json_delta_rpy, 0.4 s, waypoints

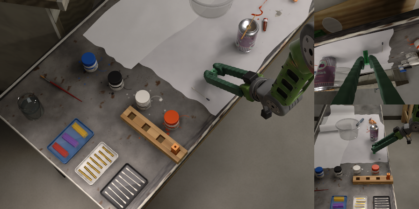R 725 255 49, 62 45 -64, -59 80 0, 17. Camera -1 422 1433, 42 2 -91, -7 -100 -5

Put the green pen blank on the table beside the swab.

{"arm": {"position": {"x": -0.1, "y": 0.2, "z": -0.3}, "rotation": {"roll": 0.0, "pitch": 0.0, "yaw": 0.2}, "grip": 0.26}}
